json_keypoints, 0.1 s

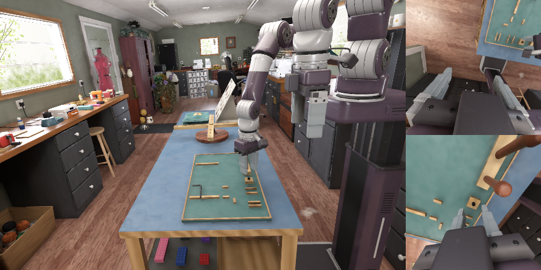R 375 133 68, -1 -1 -100, -82 -57 1, 38. L 281 387 314, 0 0 -100, 0 -100 0, 94. Base. Camera 473 894 484, 8 -94 -34, -100 -6 -7
{"right": {"points": [375.7, 134.8, 188.1, 398.2, 149.8, 67.7, 351.0, 116.8, 68.6]}, "left": {"points": [280.7, 387.0, 433.9, 280.5, 329.8, 314.0, 280.5, 443.8, 313.8]}, "base": [0.0, 0.0, 0.000]}

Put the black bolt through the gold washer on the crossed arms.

{"right": {"points": [375.7, 132.2, 172.2, 393.2, 144.6, 52.2, 357.5, 119.5, 52.3]}, "left": {"points": [280.7, 387.1, 433.9, 280.4, 329.9, 314.0, 280.4, 443.9, 313.8]}, "base": [0.0, -0.1, 0.000]}
